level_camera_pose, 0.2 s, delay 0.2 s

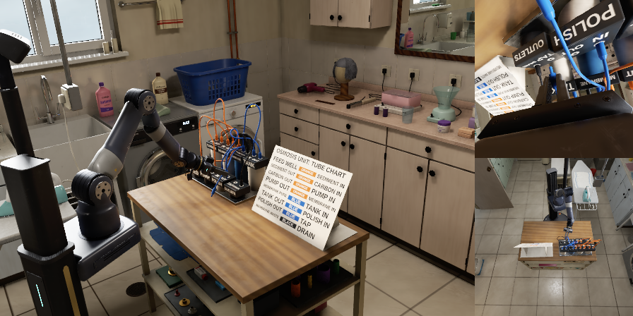R -108 806 1824, 83 50 25, -29 -1 96, 12. Base. Camera 935, -2 37 93, 100 6 0
R473702706583550525471499596012 B500500500

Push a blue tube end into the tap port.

R481705709583549525471499596000
